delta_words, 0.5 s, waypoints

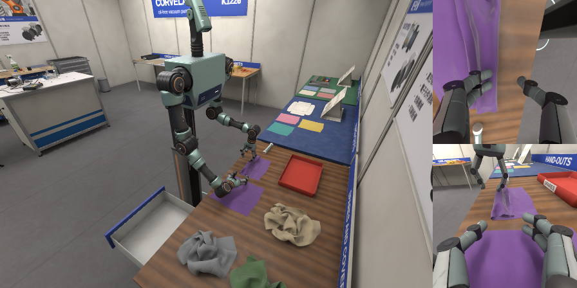R 143 862 935, 52 31 80, 84 0 -54, 59, tips 0 -39 146, 12 37 147, -12 38 147. L 212 860 1133, -12 99 8, -83 -14 53, 42, tips 0 30 145, 12 -29 147, -12 -29 147. Base. Camera 1716, -1 55 84, 100 2 0

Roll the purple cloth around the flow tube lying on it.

R down 1 away 1 tipnear 1 open 1t500500500i500500500m500500500 L left 2 down 10 away 2 close 1t500499501i500499500m500499500 B500500500
